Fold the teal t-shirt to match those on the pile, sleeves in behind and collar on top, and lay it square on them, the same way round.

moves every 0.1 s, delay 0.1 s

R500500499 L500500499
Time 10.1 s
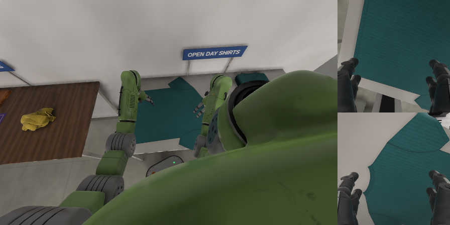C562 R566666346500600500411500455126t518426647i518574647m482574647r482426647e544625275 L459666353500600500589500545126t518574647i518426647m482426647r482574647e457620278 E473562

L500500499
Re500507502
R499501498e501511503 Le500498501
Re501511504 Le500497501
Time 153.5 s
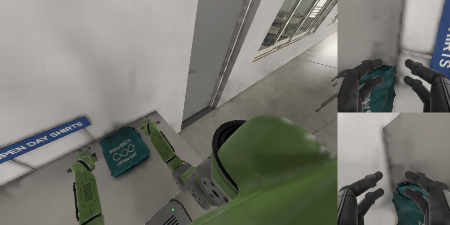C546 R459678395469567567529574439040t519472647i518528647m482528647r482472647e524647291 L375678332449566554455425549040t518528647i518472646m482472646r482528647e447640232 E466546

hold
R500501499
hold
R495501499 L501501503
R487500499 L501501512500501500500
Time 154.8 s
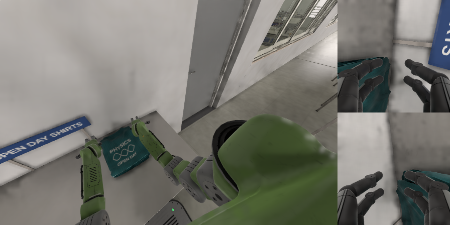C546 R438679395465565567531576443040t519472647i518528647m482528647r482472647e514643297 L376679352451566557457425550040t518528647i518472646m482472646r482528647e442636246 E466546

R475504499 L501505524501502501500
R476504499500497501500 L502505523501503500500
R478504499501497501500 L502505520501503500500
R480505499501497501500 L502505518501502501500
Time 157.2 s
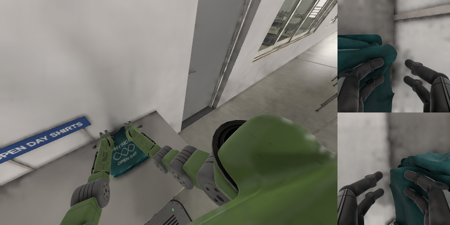C546 R421696398458563565534578447040t519472647i518528647m482528647r482472647e501634306 L381696375454563562462423551038t518528647i518473647m482473647r482528647e436626270 E466546

R501503500 L501504500
R501503500 L501504499i500497500m500498500
R501503500m500501500
Rm500502500 Li500496500
Lm500497500
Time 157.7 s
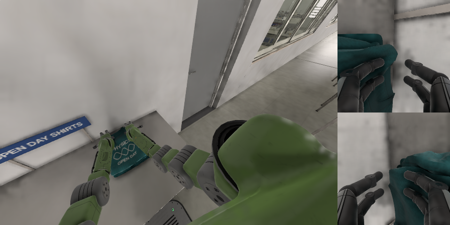C546 R421697398458563565534578447039t519472647i518527647m482527646r482472647e501633307 L381697376454563562462423551038t518528647i518474646m482473647r482528647e436626271 E466546

hold
Ri500502500 Li500495501m500497500
Rm500503500 Lm500497500
Li500495501
Ri500503500
Li500495501
Lm500496501
Ri500503501 Li500495500
Rm500503501 Li500495500
Lm500497500
hold
Li500495500
hold
hold
Li500494501
hold
hold
hold
Lm500498501
hold
hold
Rm500502501
Li500495501
Lm500499500
Rm500502500
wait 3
Lm500498500
R501501499 L501503498
R501498499 L501500498i500496501
R501494500 L501496498i500496500
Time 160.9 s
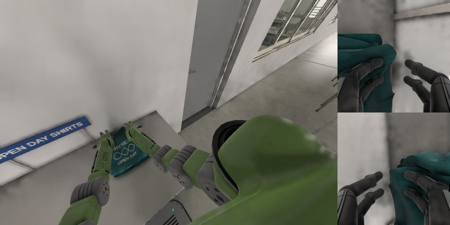C546 R421697398458563565534578447040t519472647i518528647m482528647r482472647e501633307 L381696376454563562462423551040t518528647i518472647m482472647r482528647e436625271 E466546

R501491500 L501492498
R501489499 L501489498
R501487498i500499500m500499500 L501487498m500500499
R501486498 L501486498i500501500m500501500
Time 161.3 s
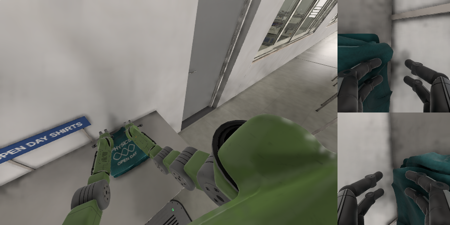C546 R421693398458563565534578447041t519472647i518530647m482530647r482472647e502635305 L382693375454563562462423551043t518528647i518469647m482470647r482528647e437627268 E466546

R501487498i500498500 L501487499i500503500
R501487499 L501487499m500501500
R501488499 L501488499i500503500
R501490499 L501489499
